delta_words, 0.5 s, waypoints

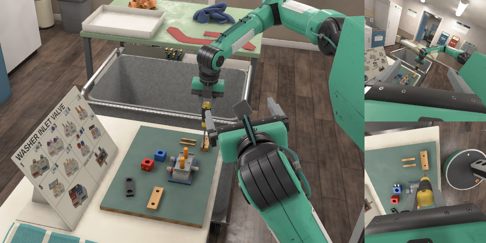R 116 815 1248, 0 100 0, 99 0 -15, 31. L 126 433 663, -8 7 99, 97 -21 9, 110. Base. Camera 1028, 2 57 82, 100 -4 0

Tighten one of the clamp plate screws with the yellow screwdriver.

R left 30 up 40 near 50 tipnear 1 ccw 41 close 9 L right 1 near 1 B500501500
